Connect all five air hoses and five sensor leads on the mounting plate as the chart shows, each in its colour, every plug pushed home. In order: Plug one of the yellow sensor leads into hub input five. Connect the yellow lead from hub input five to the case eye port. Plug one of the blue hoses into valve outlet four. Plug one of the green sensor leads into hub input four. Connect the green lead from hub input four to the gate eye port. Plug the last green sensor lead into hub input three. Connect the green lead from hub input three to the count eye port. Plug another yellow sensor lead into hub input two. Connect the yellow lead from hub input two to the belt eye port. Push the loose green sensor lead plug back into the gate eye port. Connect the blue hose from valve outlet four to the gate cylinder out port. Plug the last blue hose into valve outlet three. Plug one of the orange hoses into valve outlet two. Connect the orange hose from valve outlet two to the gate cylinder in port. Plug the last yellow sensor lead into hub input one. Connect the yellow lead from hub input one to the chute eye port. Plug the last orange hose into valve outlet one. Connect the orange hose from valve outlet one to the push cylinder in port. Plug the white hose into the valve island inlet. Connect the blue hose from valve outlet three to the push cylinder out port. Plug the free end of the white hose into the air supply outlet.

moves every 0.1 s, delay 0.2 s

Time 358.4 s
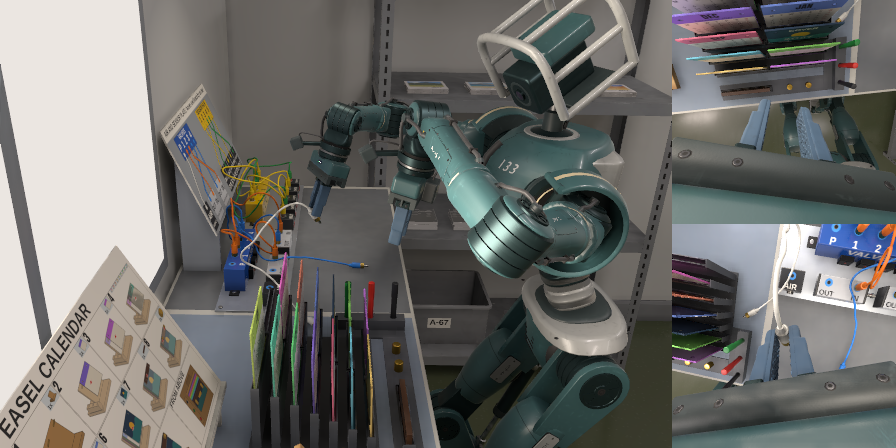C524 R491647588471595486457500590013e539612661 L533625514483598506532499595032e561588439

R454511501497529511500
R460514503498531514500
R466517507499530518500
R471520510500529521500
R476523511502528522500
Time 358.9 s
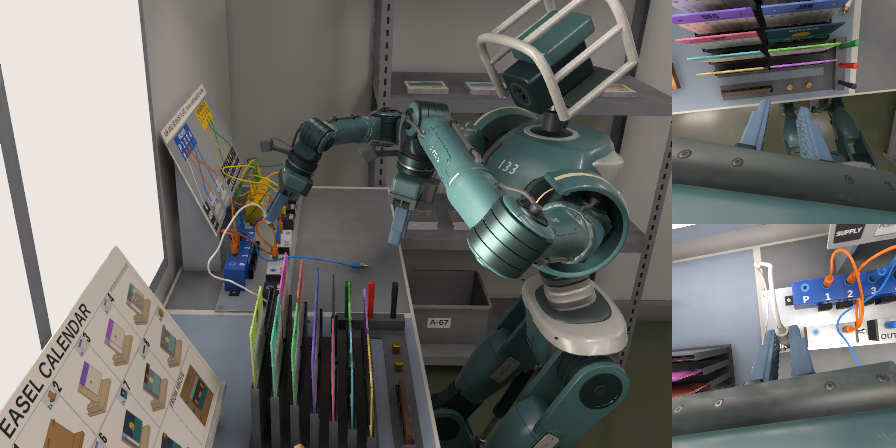C524 R469652590452588495489499599013e535616655 L532625514483598506532500595032e561588439

R479526512505526521500
R482533512505520518500
R484538510504514513500
R483531510
R480521509501503502500
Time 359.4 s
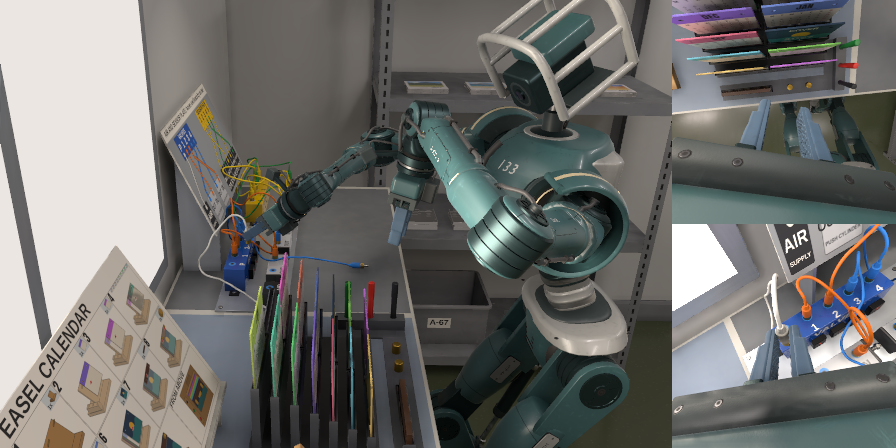C524 R454667597428562530538500592013e531625646 L532625514483598506532500595032e561588439

R483510508
R488505505
R494501502
R498500500
hold
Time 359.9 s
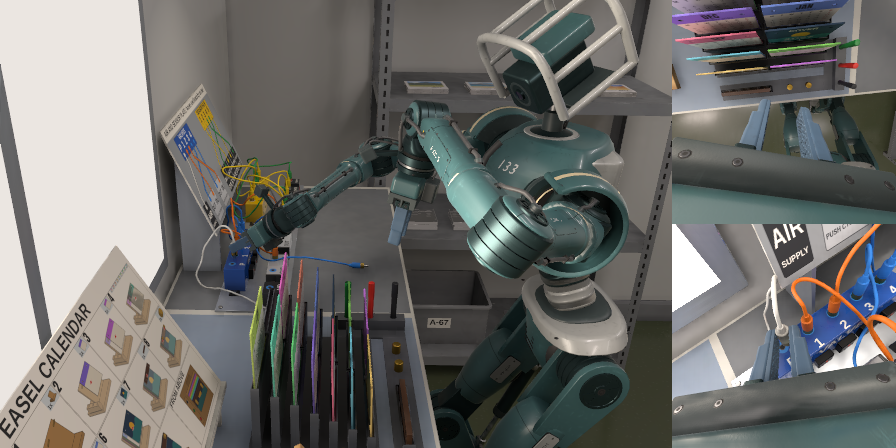C524 R446675601427559534542500591013e530630642 L532625514483598506532500595032e561588439

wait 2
R500501498500499500500
R499502496
R499502495
R499502496499500499500
R499504498
